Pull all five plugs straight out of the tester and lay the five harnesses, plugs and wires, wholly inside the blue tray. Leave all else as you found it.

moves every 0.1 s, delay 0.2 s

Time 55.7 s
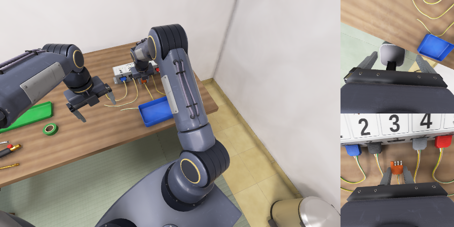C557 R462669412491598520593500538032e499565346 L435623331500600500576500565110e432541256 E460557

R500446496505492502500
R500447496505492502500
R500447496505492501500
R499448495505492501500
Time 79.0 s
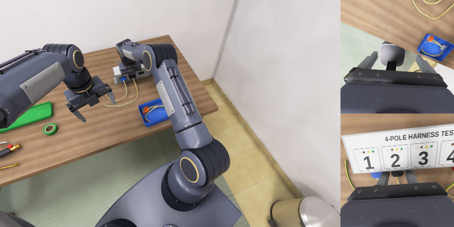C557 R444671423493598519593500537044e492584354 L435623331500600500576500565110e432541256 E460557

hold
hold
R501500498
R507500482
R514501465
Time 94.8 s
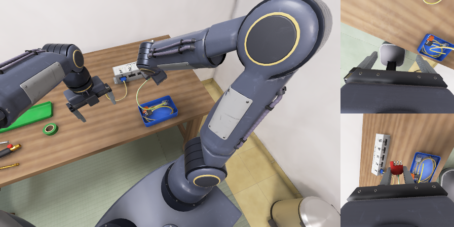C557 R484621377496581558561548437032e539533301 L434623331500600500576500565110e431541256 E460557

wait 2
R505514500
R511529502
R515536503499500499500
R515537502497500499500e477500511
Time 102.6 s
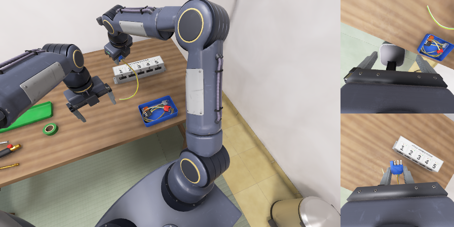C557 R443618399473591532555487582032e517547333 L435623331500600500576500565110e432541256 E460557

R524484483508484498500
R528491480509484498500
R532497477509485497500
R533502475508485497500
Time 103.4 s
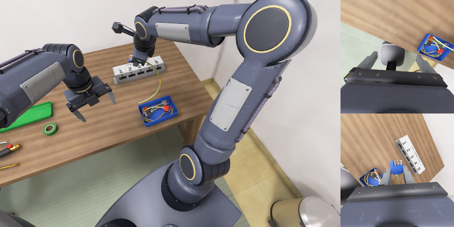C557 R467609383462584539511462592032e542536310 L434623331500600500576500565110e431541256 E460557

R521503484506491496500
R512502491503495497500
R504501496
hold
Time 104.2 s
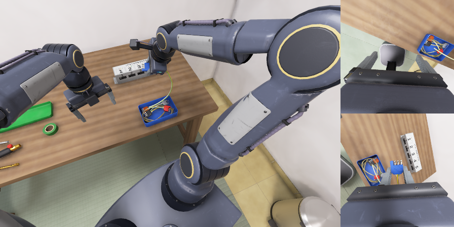C557 R478610375460582542492452587032e549534294 L434623331500600500576500565110e431541256 E460557

hold
hold
hold
hold
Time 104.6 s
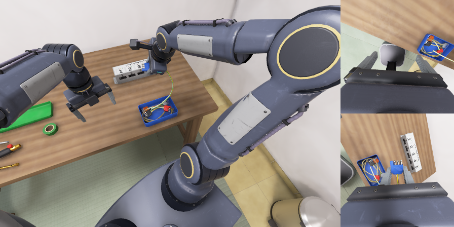C557 R478610375460582542493452587032e549534294 L434623331500600500576500565110e431541256 E460557

hold
hold
hold
hold
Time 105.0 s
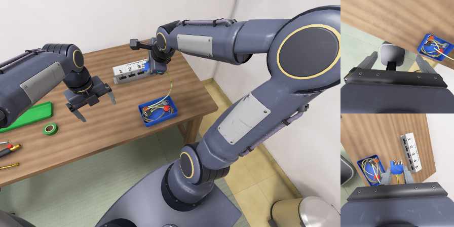C557 R478610375460582542493452587032e549534294 L434623331500600500576500565110e431541256 E460557

hold
hold
hold
hold
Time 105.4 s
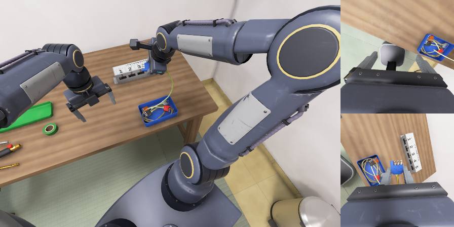C557 R478610375460582542493452587032e549534294 L434623331500600500576500565110e431541256 E460557

hold
hold
hold
hold
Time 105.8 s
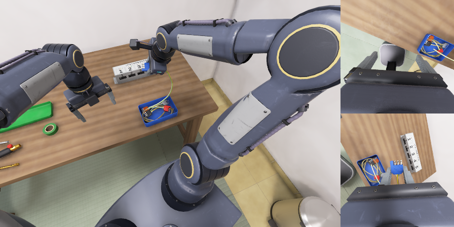C557 R478610375460582542493452587032e549534294 L434623331500600500576500565110e431541256 E460557

hold
hold
R495513496
R490526494
R488534493
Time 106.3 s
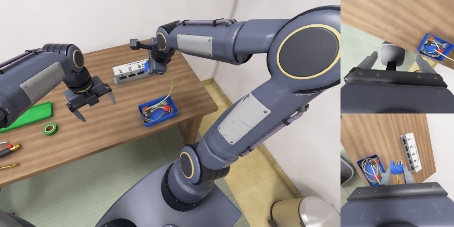C557 R478611375460582542493452587032e549534294 L434623331500600500576500565110e431541256 E460557

R488535492499499500500
R489537490496498498500
R490539488492498495500
R493540487489497493500
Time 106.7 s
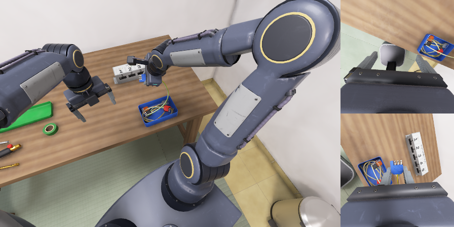C557 R473625372460583540491453588032e546535302 L434623331500600500576500565110e431541256 E460557

R495540487486496492500
R495540487485496492500
R496538487486495492500e487518538
R499536487488495494500e490518533
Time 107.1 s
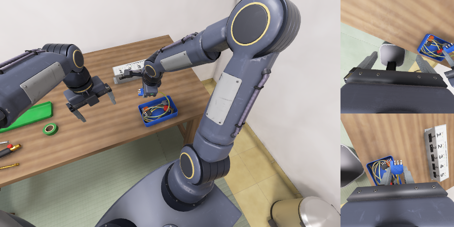C557 R470643367468592522483471594032e540539317 L434623331500600500576500565110e431541256 E460557

R503535488490496495500
R507532489494497497500
R509526491497498498500
R511523492499498499500
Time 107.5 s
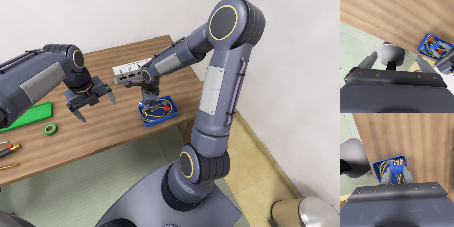C557 R470659362476597504475490596032e534546331 L434623331500600500576500565110e432541256 E460557

R512523492500498500500
R511520493501498500500
R509518494500498500512
R506511496
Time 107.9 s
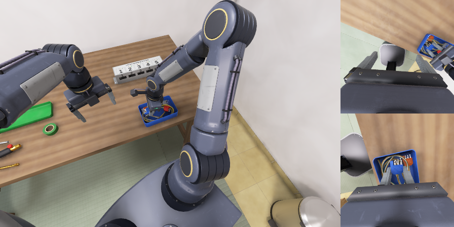C557 R475669359476597502472491596032e533550337 L434623331500600500576500565110e432541256 E460557

hold
hold
hold
hold
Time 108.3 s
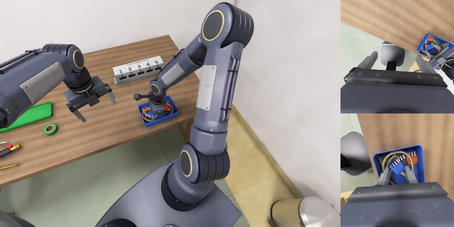C557 R477672358476597501470491595043e533552339 L434623331500600500576500565110e432541256 E460557

R500485499
R501468499501501500500
R506457500501505500500
R511454502500509500500
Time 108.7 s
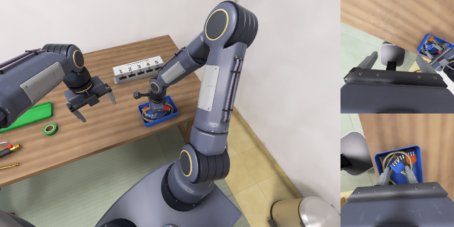C557 R477668358476597502471491595044e534551337 L434623331500600500576500565110e432541256 E460557

R516459505499513501500
R520468506499516502500
R521473506499518502500
R521474506499518501500
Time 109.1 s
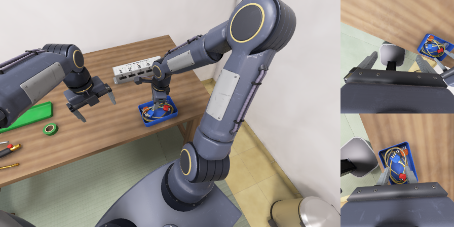C557 R483649360476597505486491599044e541542322 L434623331500600500576500565110e431541256 E460557

R521474506499518501500
R521475506499517501500
R519477505500515501500
R516481504500513501500
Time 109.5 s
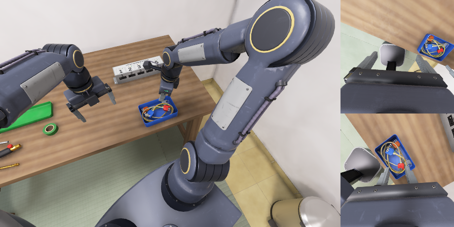C557 R492638363476596510513493599044e545537308 L434623331500600500576500565110e431541256 E460557

R510490502
R503497500500502500500
hold
R499501498500500500500
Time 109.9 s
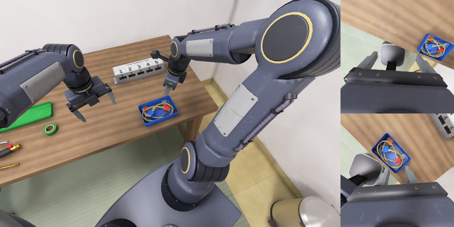C557 R498631365476596514528493596044e547535300 L434623331500600500576500565110e431541256 E460557

hold
hold
R500500499
hold
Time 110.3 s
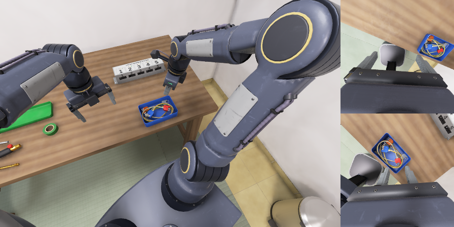C557 R497631365476596514528493596044e547535300 L434623331500600500576500565110e431541256 E460557

hold
hold
hold
hold
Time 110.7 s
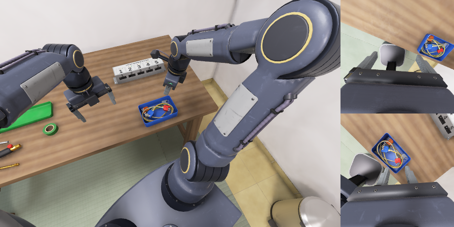C557 R497631365476596514528493596044e547535300 L434623331500600500576500565110e431541256 E460557

done
